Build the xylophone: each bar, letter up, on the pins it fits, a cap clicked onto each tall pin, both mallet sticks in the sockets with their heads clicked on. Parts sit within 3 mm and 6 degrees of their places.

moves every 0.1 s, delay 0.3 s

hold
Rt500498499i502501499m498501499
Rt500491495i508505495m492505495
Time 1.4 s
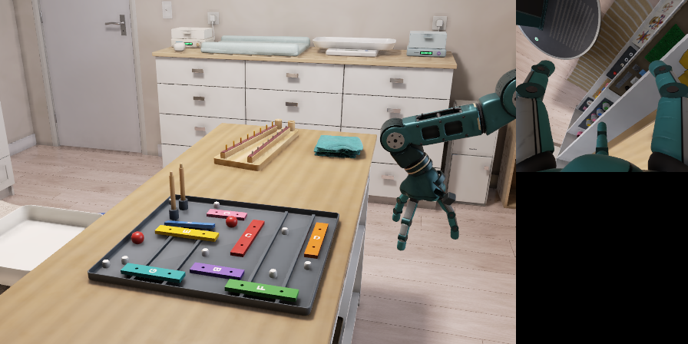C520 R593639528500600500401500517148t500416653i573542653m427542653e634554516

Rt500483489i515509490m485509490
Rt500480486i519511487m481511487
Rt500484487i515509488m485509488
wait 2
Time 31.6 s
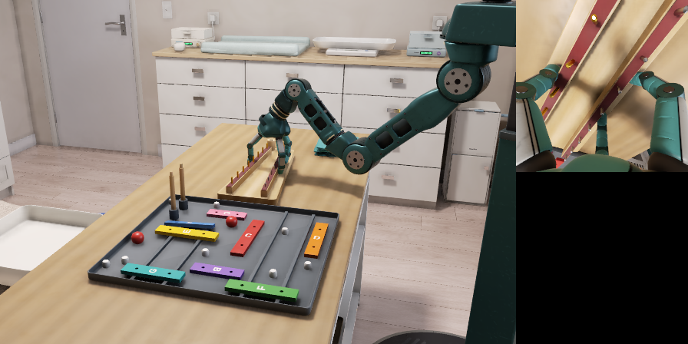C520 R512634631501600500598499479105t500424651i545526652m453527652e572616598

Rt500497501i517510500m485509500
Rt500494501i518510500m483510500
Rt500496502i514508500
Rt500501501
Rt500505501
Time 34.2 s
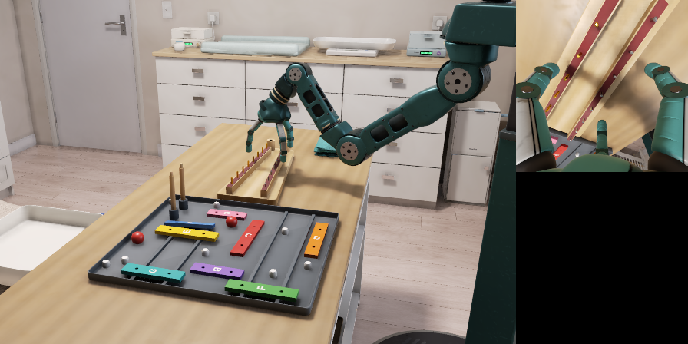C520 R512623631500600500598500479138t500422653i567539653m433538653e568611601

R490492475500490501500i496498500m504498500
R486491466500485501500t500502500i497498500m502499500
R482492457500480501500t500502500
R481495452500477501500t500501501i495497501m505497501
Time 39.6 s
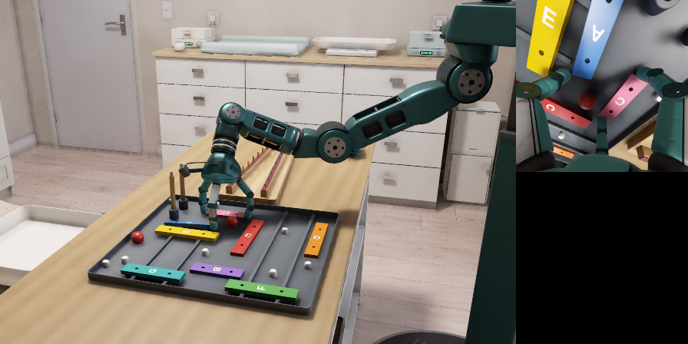C520 R477637547498600491525509596111t500439652i557533652m444532652e547596567

R500495500
hold
R500499500
hold
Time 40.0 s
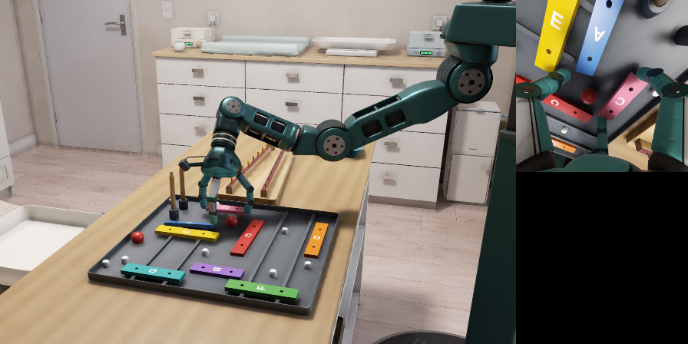C520 R477634547498600491525509596111t500439652i557533652m444532652e546595567

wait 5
R500490500
R500479500
R500465500
R501456502500499500500
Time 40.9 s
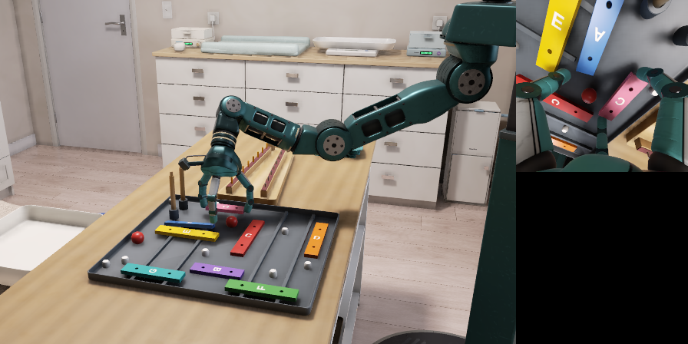C520 R477633547498600491525509596111t500439652i557533652m444532652e546595567

R502452512500493501500
R501457525501485503500
R488473536503480511500
R474490542505479519500
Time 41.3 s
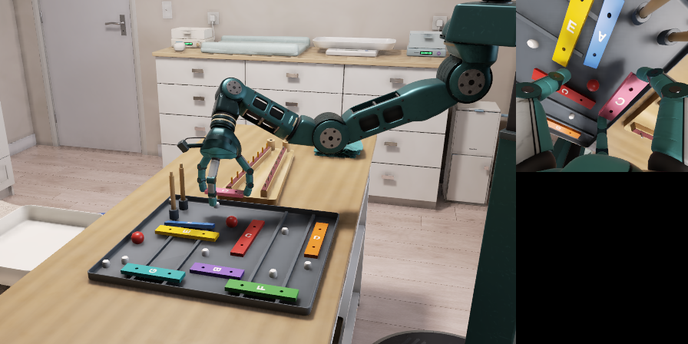C520 R477619547497600491524509597111t500439652i557533652m444532652e543589567

R470499545508478521500
R471500546511476520500
R476501548515475517500
R482502550518474515500
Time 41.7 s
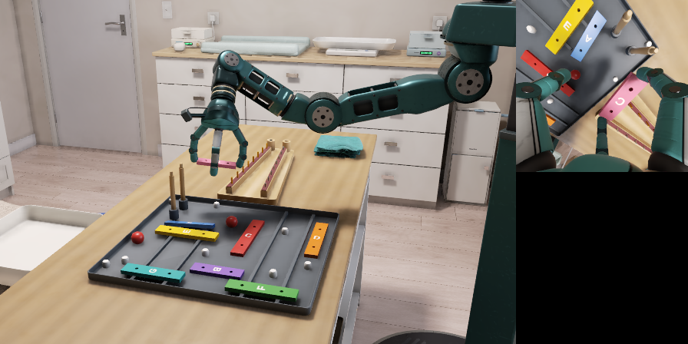C520 R472607561484598493497506600111t500439652i557533652m444532652e540578575

R486501549520475514500
R487500547521476514500
R490499546523476511500
R495499546525476507500
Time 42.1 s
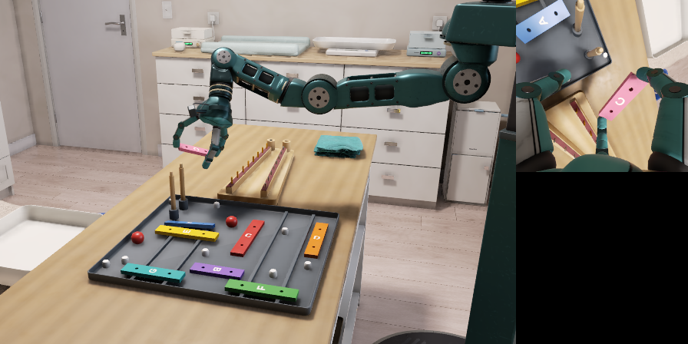C520 R461608583460592502462481591111t500439652i557533652m444532652e540568583

R501499545525476503500
R506500545525476500500
R510499544525476496500
R514499542524477492500
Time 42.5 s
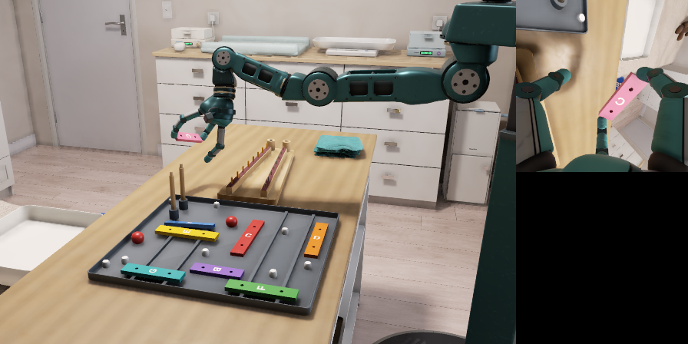C520 R456607604443581514440448560111t500439652i557533652m444532652e541565588

R518499541523477488500
R523500539521476485500
R527499536518476482500
R531500534515476480500
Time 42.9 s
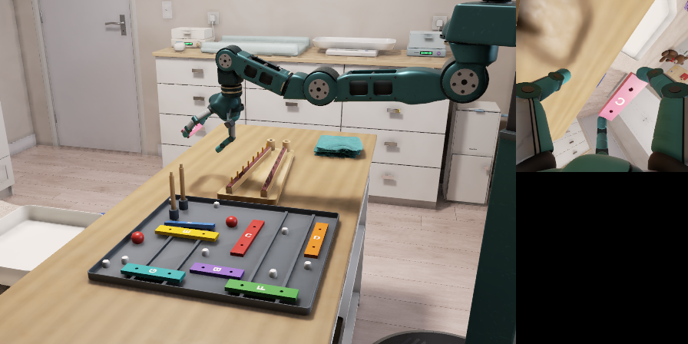C520 R461607623441578521423438513111t500439652i557533652m444532652e542566592

R534500531512476478500
R537500529509476477500
R541499528507475477500
R545501527504474478500
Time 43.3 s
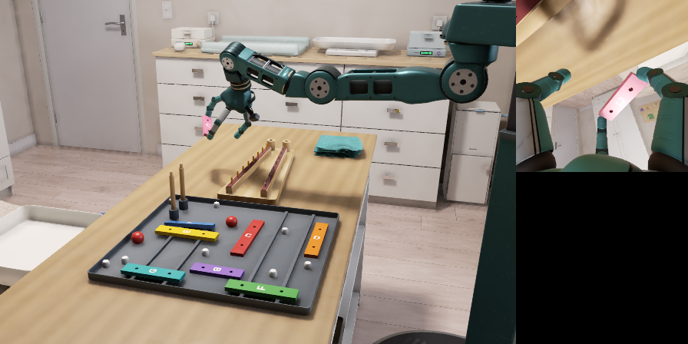C520 R472607639454585524413461469111t500439652i557533652m444532652e543566596

R548504522500475477500
R550508518496475477500
R546514519495475480500
R539518523495475484500
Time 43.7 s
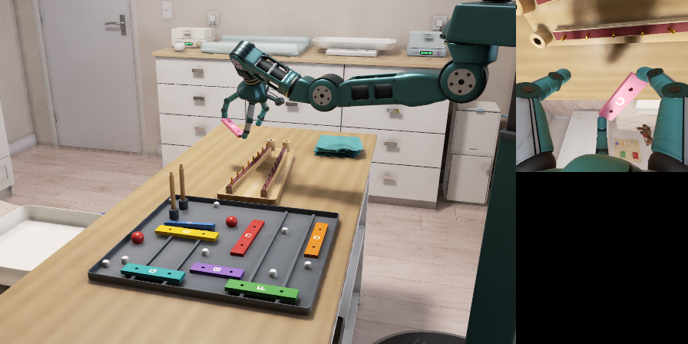C520 R491607651476595519424494435111t500439652i557533652m444532652e547574601

R527520528497476490500
R516520530498479497500
R508516522500487500500
R503512512500494500500
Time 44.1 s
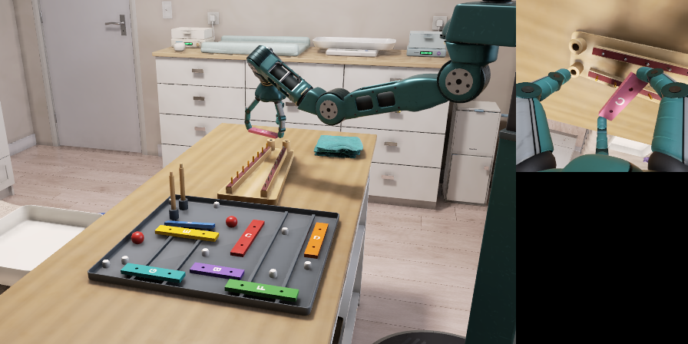C520 R511613660500600509454508412111t500439652i557533652m444532652e554584607

R500507504
R500503502
R500502501
hold
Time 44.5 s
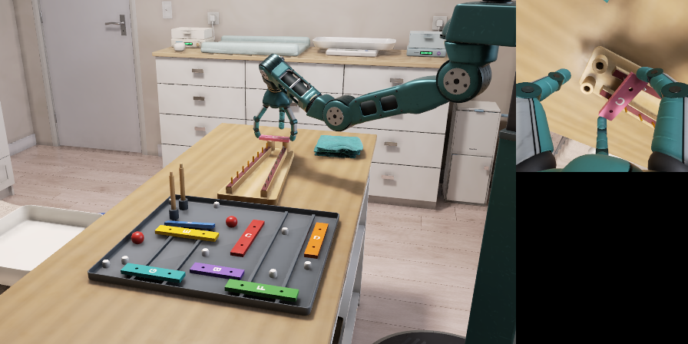C520 R516620670501600507474507404111t500439652i557533652m444532652e559589612

hold
hold
hold
hold
